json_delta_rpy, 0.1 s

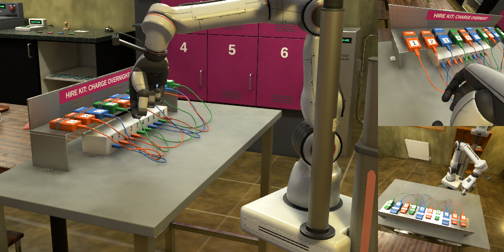R 426 356 1010, -12 24 -96, 86 -46 -22, 27, tips 23 33 155, 23 100 157, 9 62 105, -14 57 94, -30 55 85. Base. Camera -723 1224 1401, 70 -66 -28, -68 -73 0

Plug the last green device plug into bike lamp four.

{"arm": {"position": {"x": -14.4, "y": -3.3, "z": 2.0}, "rotation": {"roll": 0.2, "pitch": 1.1, "yaw": 3.5}, "grip": 0.19}}
